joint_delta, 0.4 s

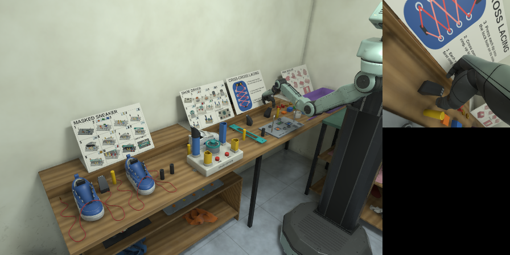R joints 107 42 65 -7 -67 -21, -167 -732 113, -34 2 -94, -4 -100 0, 45, tips 19 12 149, 19 100 150, 8 52 89, -13 48 79. Torso joints 632. Base. Camera 1539 421 952, -54 -70 -47, -79 62 -1

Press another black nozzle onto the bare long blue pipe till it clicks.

R500497498500508501499t500501500i500500500m500500499r500500500 B500500500
